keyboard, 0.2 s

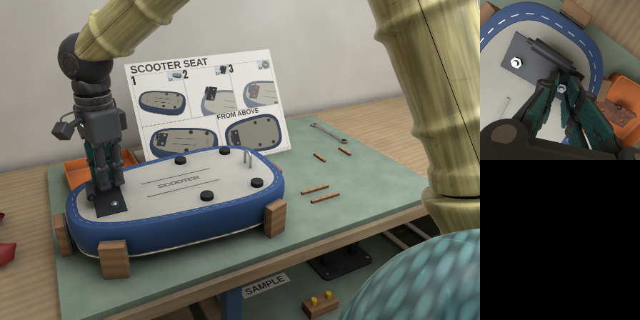R -259 383 641, 0 100 -1, -66 0 75, 15. Camera 521, 0 47 88, 100 0 0

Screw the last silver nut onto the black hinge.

> w1 q25
